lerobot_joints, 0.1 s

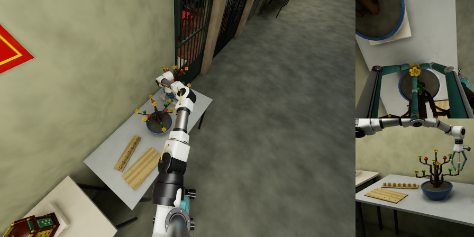R joints 42 103 -76 61 116 -67 -155, 155 -898 258, 0 0 -100, -34 94 0, 33, tips 0 -23 199, 20 12 199, -19 10 198. Torso joints 525. Base. Head -83 58. Camera -21 -84 1256, 6 -52 -85, -99 -12 0
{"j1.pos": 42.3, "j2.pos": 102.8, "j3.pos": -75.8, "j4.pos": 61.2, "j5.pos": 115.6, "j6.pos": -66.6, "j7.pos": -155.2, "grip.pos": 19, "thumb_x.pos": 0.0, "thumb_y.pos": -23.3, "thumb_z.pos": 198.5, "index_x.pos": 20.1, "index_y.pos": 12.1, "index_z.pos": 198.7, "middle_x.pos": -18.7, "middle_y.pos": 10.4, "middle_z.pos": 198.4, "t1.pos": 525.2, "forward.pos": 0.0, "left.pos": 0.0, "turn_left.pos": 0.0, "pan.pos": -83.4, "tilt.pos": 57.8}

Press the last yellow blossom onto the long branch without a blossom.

{"j1.pos": 42.3, "j2.pos": 103.5, "j3.pos": -75.4, "j4.pos": 62.2, "j5.pos": 115.3, "j6.pos": -66.8, "j7.pos": -154.6, "grip.pos": 10, "thumb_x.pos": 0.0, "thumb_y.pos": -13.5, "thumb_z.pos": 195.8, "index_x.pos": 7.5, "index_y.pos": 3.3, "index_z.pos": 194.1, "middle_x.pos": -7.8, "middle_y.pos": 3.7, "middle_z.pos": 194.6, "t1.pos": 525.2, "forward.pos": 0.0, "left.pos": 0.3, "turn_left.pos": 0.0, "pan.pos": -83.3, "tilt.pos": 57.8}
